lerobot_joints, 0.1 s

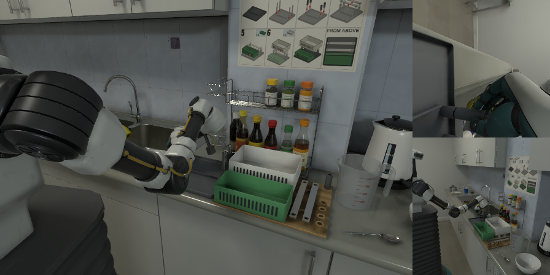R joints 43 9 70 60 -95 -117, 622 -143 935, 57 30 -77, -42 91 5, 13, tips 15 33 125, 21 61 125, 4 62 126, -12 56 122, -28 58 110. Torso joints 379. Base. Camera -266 -457 1376, 90 21 -38, 22 -98 -1
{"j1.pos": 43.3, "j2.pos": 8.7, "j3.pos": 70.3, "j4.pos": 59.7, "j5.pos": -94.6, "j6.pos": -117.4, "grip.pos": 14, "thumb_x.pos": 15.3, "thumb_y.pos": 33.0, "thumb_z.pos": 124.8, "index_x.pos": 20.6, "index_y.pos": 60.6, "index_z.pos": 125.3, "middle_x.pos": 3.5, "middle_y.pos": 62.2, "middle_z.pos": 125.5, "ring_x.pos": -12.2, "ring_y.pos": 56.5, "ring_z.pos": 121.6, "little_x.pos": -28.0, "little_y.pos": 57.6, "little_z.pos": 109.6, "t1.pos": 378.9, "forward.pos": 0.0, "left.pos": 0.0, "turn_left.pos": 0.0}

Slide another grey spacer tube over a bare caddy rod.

{"j1.pos": 43.2, "j2.pos": 8.7, "j3.pos": 70.1, "j4.pos": 59.7, "j5.pos": -94.5, "j6.pos": -117.7, "grip.pos": 0, "thumb_x.pos": 14.8, "thumb_y.pos": 41.5, "thumb_z.pos": 122.6, "index_x.pos": 21.1, "index_y.pos": 57.9, "index_z.pos": 124.7, "middle_x.pos": 4.6, "middle_y.pos": 56.7, "middle_z.pos": 123.2, "ring_x.pos": -12.2, "ring_y.pos": 56.4, "ring_z.pos": 121.6, "little_x.pos": -28.0, "little_y.pos": 57.6, "little_z.pos": 109.6, "t1.pos": 378.9, "forward.pos": 0.0, "left.pos": 0.2, "turn_left.pos": 0.0}
